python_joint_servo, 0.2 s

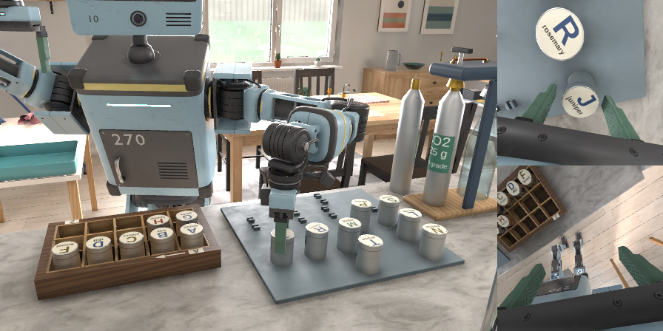R joints 155 42 -81 104 -47 115 -105, 345 -198 390, 0 0 -100, 0 -100 0, 110. L joints 107 66 -81 104 88 -94 -59, 478 376 66, 0 0 -100, 99 -13 0, 68. Torso joints 434. Base. Camera 1223 327 505, -94 -3 -35, -3 100 1
right.servo_j([2.711, 0.732, -1.410, 1.815, -0.825, 2.007, -1.840])
right.gripper.move(0.110)
left.servo_j([1.867, 1.145, -1.406, 1.821, 1.540, -1.642, -1.032])
left.gripper.move(0.068)
torso.move(0.434)
base.move(0.000, 0.000, 0.000)

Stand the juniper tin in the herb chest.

left.servo_j([1.861, 1.146, -1.407, 1.820, 1.536, -1.635, -1.033])
